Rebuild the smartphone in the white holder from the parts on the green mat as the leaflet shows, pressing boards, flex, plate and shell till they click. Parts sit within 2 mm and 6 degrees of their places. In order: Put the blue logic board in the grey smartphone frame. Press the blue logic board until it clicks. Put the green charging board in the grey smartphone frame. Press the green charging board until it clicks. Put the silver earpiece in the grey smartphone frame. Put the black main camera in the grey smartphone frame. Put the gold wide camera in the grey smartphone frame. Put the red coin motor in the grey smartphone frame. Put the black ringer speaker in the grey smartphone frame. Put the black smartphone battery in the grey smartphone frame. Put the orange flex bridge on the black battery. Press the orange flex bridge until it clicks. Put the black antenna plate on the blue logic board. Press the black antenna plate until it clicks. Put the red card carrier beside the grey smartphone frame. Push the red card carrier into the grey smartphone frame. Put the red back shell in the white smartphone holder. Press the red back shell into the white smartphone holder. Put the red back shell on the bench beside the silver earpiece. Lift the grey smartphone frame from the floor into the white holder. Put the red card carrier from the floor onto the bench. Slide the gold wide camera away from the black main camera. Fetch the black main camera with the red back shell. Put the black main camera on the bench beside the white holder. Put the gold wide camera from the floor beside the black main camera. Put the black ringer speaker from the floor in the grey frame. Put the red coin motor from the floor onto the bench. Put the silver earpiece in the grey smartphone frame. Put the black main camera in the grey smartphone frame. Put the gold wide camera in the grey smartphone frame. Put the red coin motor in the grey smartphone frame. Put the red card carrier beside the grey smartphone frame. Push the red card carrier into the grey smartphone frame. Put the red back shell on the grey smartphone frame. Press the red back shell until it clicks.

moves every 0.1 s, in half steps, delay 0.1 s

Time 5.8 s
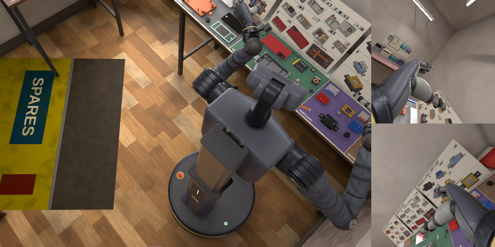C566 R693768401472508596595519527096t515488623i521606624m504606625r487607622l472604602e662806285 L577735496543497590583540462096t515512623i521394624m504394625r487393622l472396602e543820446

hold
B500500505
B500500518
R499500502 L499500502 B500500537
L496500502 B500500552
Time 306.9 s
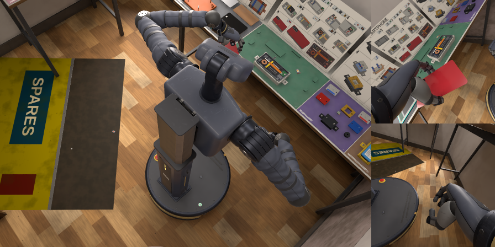C566 R599889396468594488464499593010t517529606i518564608m507543575r490540566l479539560e623813308 L565814485502599489401500487074t515498625i524410625m506408625r490457556l478458551e465782501

L421554465494524500500
L451580470496518502500
L476598476499514502500
L489606479500514500500
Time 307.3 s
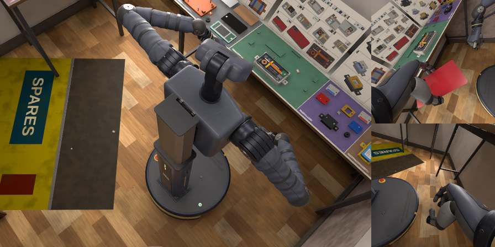C566 R599889396468594488464499593010t517529606i518564608m507543575r490540566l479539560e623813308 L550827478500599486400500502074t515498625i524410625m506408625r490457556l478458551e448766495

L492606479500512500500
L494602479500510500500
L496594480500510500500
L496574486500508500500
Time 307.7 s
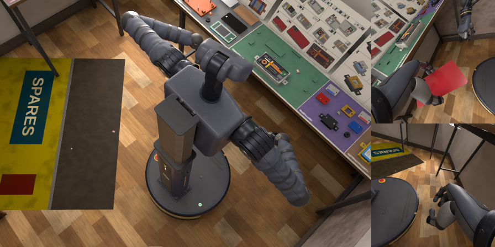C566 R599889396468594488464499593010t517529606i518564608m507543575r490540566l479539560e623813308 L549849473499599486401500511074t515498625i524410625m506408625r490457556l478458551e450776494

L497550492500506500500
L498524496
L500508497
hold
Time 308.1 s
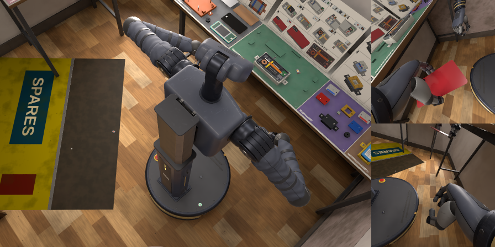C566 R599889396468594488464500593010t517529606i518564608m507543575r490540566l479539560e623813308 L548858472498599486401500515074t515498625i524410625m506408625r490457556l478458551e452784493

hold
hold
hold
hold
L499498502
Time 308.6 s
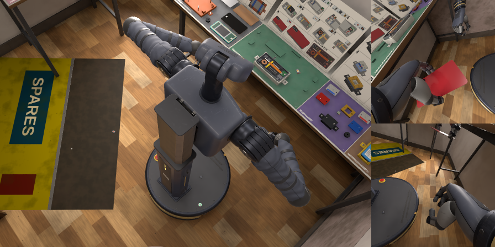C566 R599889396468594488464500593010t517529606i518564608m507543575r490540566l479539560e623813308 L548859472498599486401500515074t515498625i524410625m506408625r490457556l478458551e452784493

hold
hold
hold
hold
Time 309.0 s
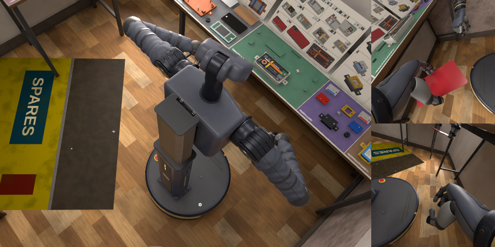C566 R599889396468594488464500593010t517529606i518564608m507543575r490540566l479539560e623813308 L548858472498599486401500515074t515498625i524410625m506408625r490457556l478458551e451783493

R500506500 L500504500
R500514500e500514500 L500514500e503510505
R500524500e501526498 L500524500e502520504
R500532500e501534498 L500532500e500532503
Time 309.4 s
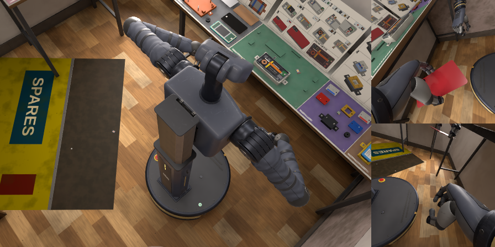C566 R599891396468594488464499593010t517529606i518564608m507543575r490540566l479539560e623814308 L548861472498599486401500515074t515498625i524410625m506408625r490457556l478458551e452784493

R500538500e500538500 L500538500e500540500
R500546500e499544502 L500548500e501546498
R500552500e497546503 L500552500e501548498
R500550500e499544502 L500550500e501546498
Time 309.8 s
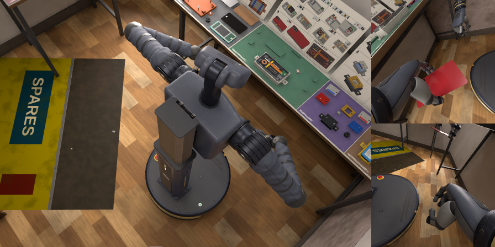C566 R599900396468594488464500593010t517529606i518564608m507543575r490540566l479539560e623822308 L548870472498599486401500515074t515498625i524410625m506408625r490457556l478458551e452792493

R500544500e500542500 L500544500e500542500
R500540500e498542499 L501540498e500540500
R500536500e498540499 L501536498e500538500
R500536500e501538498 L498536499e500538500
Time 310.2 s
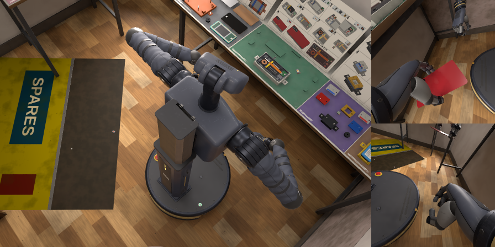C566 R599910396468594488464499593010t517529606i518564608m507543575r490540566l479539560e623832308 L549879472498599486401500515074t515498625i524410625m506408625r490457556l478458551e452802493

R500540500e501540498 L500540500e500540500
R500544500e500542500 L500544500e500542500
R500542500e500542500 L500542500e500542500
R500542500e500542500 L498542499e500542500
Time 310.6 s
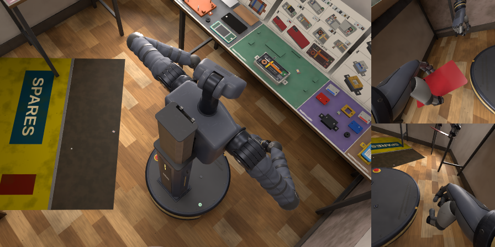C566 R599919396468594488464500593010t517529606i518564608m507543575r490540566l479539560e623840308 L548888472498599486401500515074t515498625i524410625m506408625r490457556l478458551e452811493

R500540500e501540498 L500540500e500540500
R500538500e501540498 L500538500e500540500
R500540500e500542500 L500540500e500542500
R500544500e500542500 L500542500e500542500
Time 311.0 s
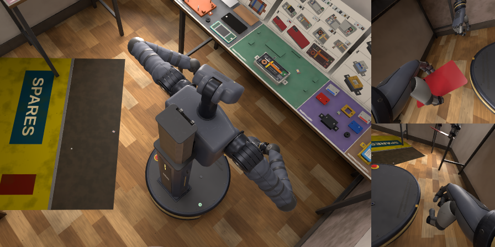C566 R599927396468594488464499593010t517529606i518564608m507543575r490540566l479539560e623849308 L548897472498599486401500515074t515498625i524410625m506408625r490457556l478458551e452820493

R500544500e500542500 L500542500e500542500
R500542500e500542500 L500542500e500542500
R500540500e498542499 L500540500e500542500
R500540500e498542499 L500542500e500542500
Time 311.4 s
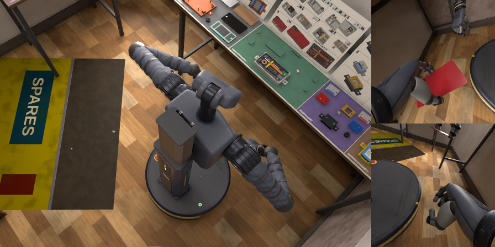C566 R599937396468594488464500593010t517529606i518564608m507543575r490540566l479539560e623858309 L548906472498599486401500515074t515498625i524410625m506408625r490457556l478458551e452829493

R500542500e500542500 L500542500e500542500
R500542500e500542500 L500542500e500542500
R500540500e501540498 L500540500e500540500
R500540500e501540498 L500540500e500540500
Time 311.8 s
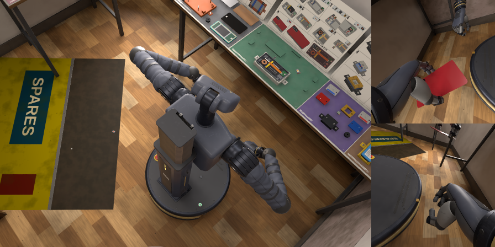C566 R599945396468594488464499593010t517529606i518564608m507543575r490540566l479539560e623868308 L548915472498599486401500515074t515498625i524410625m506408625r490457556l478458551e452838493

R500536500e501538498 L500536500e499538502
R500528500e503536497 L500528500e497534500
R500520500e503526497 L500518500e497524500
L500510500
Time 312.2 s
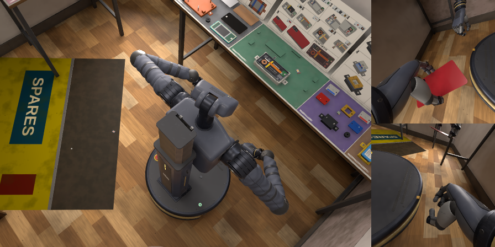C566 R599952396468594488464500593010t517529606i518564608m507543575r490540566l479539560e623876308 L548922472498599486401500515074t515498625i524410625m506408625r490457556l478458551e452846493

hold
L500502500
hold
R500502500
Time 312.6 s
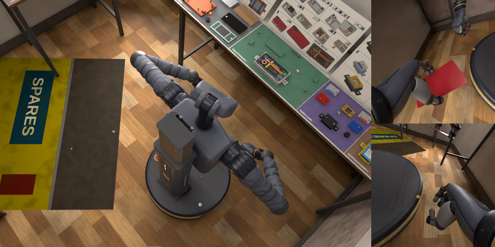C566 R599953396468594488464500593010t517529606i518564608m507543575r490540566l479539560e624877308 L548923472498599486401500515074t515498625i524410625m506408625r490457556l478458551e452847493

hold
R495510503499500504500 L501504490500504500500
R486522509497500513500 L504510474500508500500
R482532514494500522500 L508518451499516502500
R481536515493500523500 L513524431496522502500
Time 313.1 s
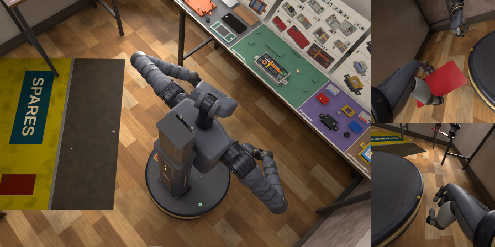C566 R597955397464592487464499593010t517529606i518564608m507543575r490540566l479539560e623879310 L549924470498599486402500518074t515498625i524410625m506408625r490457556l478458551e453849493

R478538516493502523500 L515528420496526502500
R478538516493502526500 L516532413496528502500
R478536516494500524500 L516532410496528502500
R481532515496500520500 L516532410496528502500
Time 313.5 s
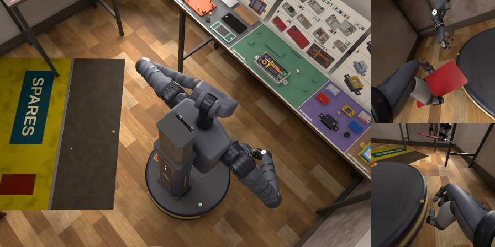C566 R592963400447583483465497594010t517529606i518564608m507543575r490540566l479539560e619887319 L552930453494599484406500535074t515498625i524410625m506408625r490457556l478458551e459862491

R486522509497500513500 L514532411497528503500
L517532411497528503500
L517532411496528502500
L516532410496528502500
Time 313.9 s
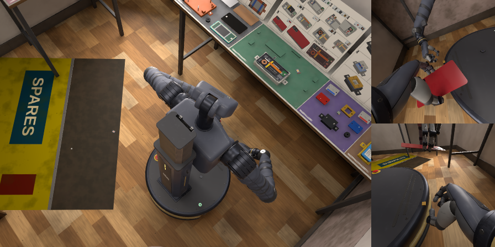C566 R589967402439577481465496594010t517529606i518564608m507543575r490540566l479539560e616891325 L555937434488598484416499554074t515498625i524410625m506408625r490457556l478458551e469876486

L516532410496528502500
L516532410496528502500
L516532413496528502500
L516532415496528502500
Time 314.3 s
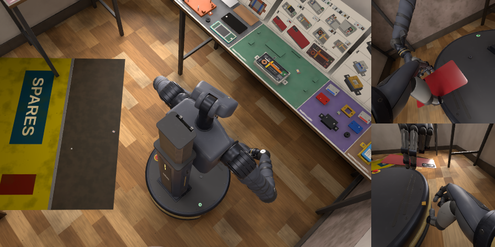C566 R589967402439577481465496594010t517529606i518564608m507543575r490540566l479539560e616891325 L558944414483597484429500571074t515498625i524410625m506408625r490457556l478458551e482887479

L512536423496526502500
L510538434497520500500
L505540449500516500500
L504542459500514500500
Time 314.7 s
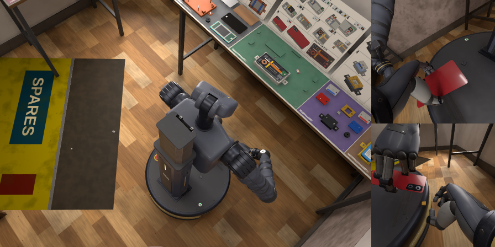C566 R589967402439577481465496594010t517529606i518564608m507543575r490540566l479539560e616891325 L561952398479597485444501583074t515498625i524410625m506408625r490457556l478458551e494895470

L505540467500512500500
L504538471498510499500
L502526480498506499500
L499512492
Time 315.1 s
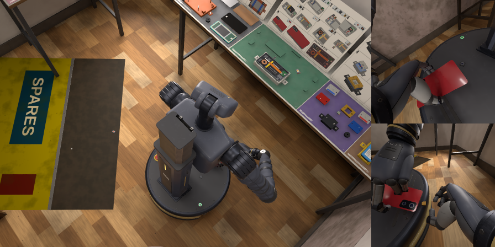C566 R589967402439577481465496594010t517529606i518564608m507543575r490540566l479539560e616891325 L561960390478597487452501588074t515498625i524410625m506408625r490457556l478458551e500898464

hold
hold
hold
R495504503 L495508506500502500500
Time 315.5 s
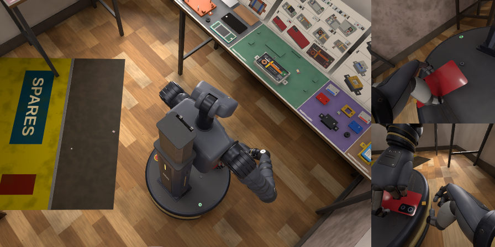C566 R589967402439577481465496594010t517529606i518564608m507543575r490540566l479539560e616891325 L561962389478597487453501588074t515498625i524410625m506408625r490457556l478458551e501899463

R492508506499498502500 L489516512500506500500
R489510506499496502500 L492518509
R489508509500496500500 L497514503
R489508506500496500500 L502508504
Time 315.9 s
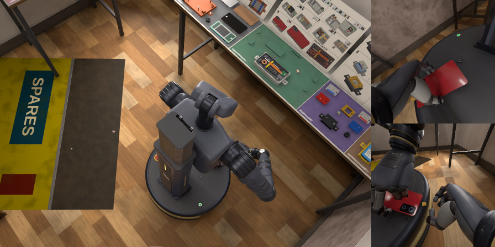C566 R587969403439576479464496593010t517529606i518564608m507543575r490540566l479539560e615892327 L560965391478597488455501589074t515498625i524410625m506408625r490457556l478458551e501898464

R489508506500496500500 L506502508
R489510506500496500500 L508500509
R489508506 L505500507
R493504505500498500500 L505500507
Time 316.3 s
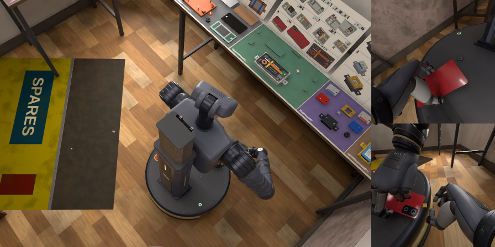C566 R585971404439576478461496592010t517529606i518564608m507543575r490540566l479539560e614893330 L561966392478597487455501589074t515498625i524410625m506408625r490457556l478458551e501898464

L505500507
L503500508
L502500507
L502500504
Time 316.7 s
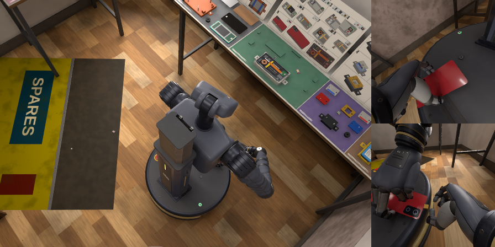C566 R584971405440576477460496592010t517529606i518564608m507543575r490540566l479539560e614894331 L562966393478597488455501589074t515498625i524410625m506408625r490457556l478458551e502898465

hold
hold
hold
hold
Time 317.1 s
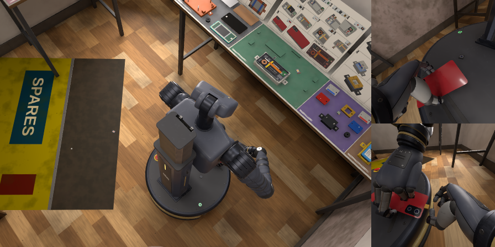C566 R584971405440576477460496592010t517529606i518564608m507543575r490540566l479539560e614894331 L562966394478597488455501589074t515498625i524410625m506408625r490457556l478458551e502898465

hold
hold
hold
hold
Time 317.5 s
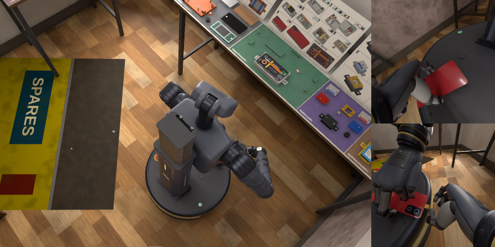C566 R584971405440576477460496592010t517529606i518564608m507543575r490540566l479539560e614894330 L562966394478597488455501589074t515498625i524410625m506408625r490457556l478458551e502898465

R497504497
R495506496 L503500500
R493508496
R494508498 L503500503
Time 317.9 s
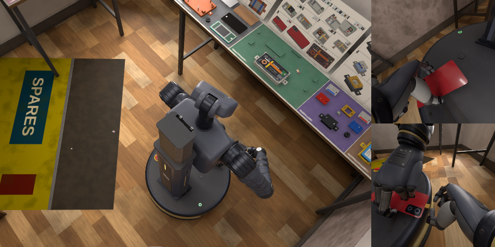C566 R584972404440576477460496592010t517529606i518564608m507543575r490540566l479539560e613894330 L562966394478597487455501589074t515498625i524410625m506408625r490457556l478458551e502898465

R495508496 L502500501
R495506496
hold
hold
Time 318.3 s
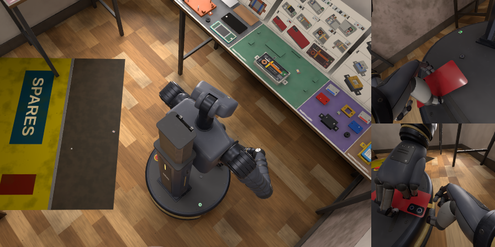C566 R583973404439576477460496592010t517529606i518564608m507543575r490540566l479539560e612894330 L563966394478597488455501589074t515498625i524410625m506408625r490457556l478458551e502898465

R500500500
hold
hold
hold
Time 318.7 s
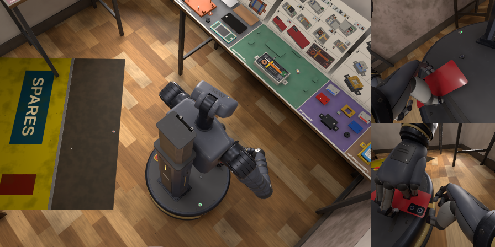C566 R582973404440576477460496592010t517529606i518564608m507543575r490540566l479539560e612894330 L563966394478597488455501589074t515498625i524410625m506408625r490457556l478458551e502898465

hold
hold
hold
hold
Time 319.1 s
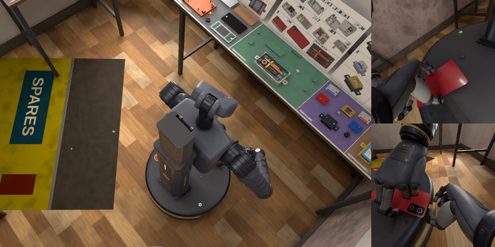C566 R582973404440576477460496592010t517529606i518564608m507543575r490540566l479539560e612894330 L563966394478597488455501589074t515498625i524410625m506408625r490457556l478458551e502898465

hold
hold
hold
hold
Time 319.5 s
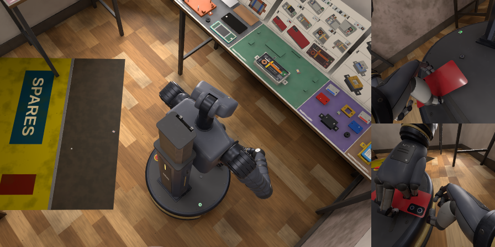C566 R582973404440576477460496592010t517529606i518564608m507543575r490540566l479539560e612894330 L563966394478597488455501589074t515498625i524410625m506408625r490457556l478458551e502898465

hold
hold
Rt500505500i500495500
hold
